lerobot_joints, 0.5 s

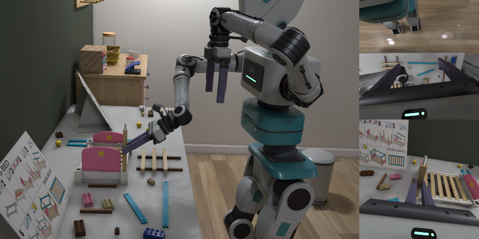R joints 88 1 -117 82 -147 74 112, 632 4 152, 81 -12 -57, -14 -99 0, 15. L joints 134 40 -98 111 129 -97 71, 340 152 418, 0 0 -100, 0 100 0, 128. Torso joints 389. Base. Camera 741 1401 772, -21 -92 -33, -98 20 6
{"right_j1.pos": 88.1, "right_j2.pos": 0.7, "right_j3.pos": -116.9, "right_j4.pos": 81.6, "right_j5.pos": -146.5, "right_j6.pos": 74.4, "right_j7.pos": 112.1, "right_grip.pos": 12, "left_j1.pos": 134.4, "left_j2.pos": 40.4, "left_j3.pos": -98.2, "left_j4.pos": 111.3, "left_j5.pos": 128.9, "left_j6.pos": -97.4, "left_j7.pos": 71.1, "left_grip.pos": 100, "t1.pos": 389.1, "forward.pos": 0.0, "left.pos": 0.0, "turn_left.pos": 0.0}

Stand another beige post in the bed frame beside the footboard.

{"right_j1.pos": 88.2, "right_j2.pos": 0.7, "right_j3.pos": -116.7, "right_j4.pos": 81.9, "right_j5.pos": -145.9, "right_j6.pos": 74.6, "right_j7.pos": 111.8, "right_grip.pos": 30, "left_j1.pos": 134.4, "left_j2.pos": 40.4, "left_j3.pos": -98.2, "left_j4.pos": 111.4, "left_j5.pos": 128.9, "left_j6.pos": -97.4, "left_j7.pos": 71.1, "left_grip.pos": 100, "t1.pos": 389.2, "forward.pos": 0.1, "left.pos": -0.1, "turn_left.pos": 0.0}
